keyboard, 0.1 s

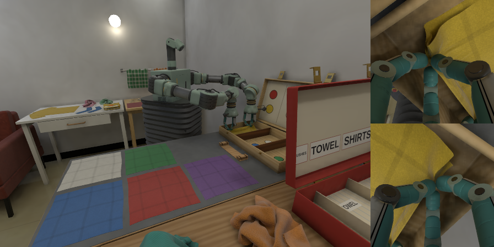R 300 442 1085, 3 100 -7, -35 7 93, 4, tips 0 -4 144, 10 8 147, -11 8 147. L 453 441 1142, 3 100 -7, 35 -7 -94, 6, tips 0 7 146, 10 -9 147, -10 -8 147. Base. Camera 484, -1 34 94, 100 3 0

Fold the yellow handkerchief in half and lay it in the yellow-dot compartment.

R> x4 L> x3 thumb 0 7 3
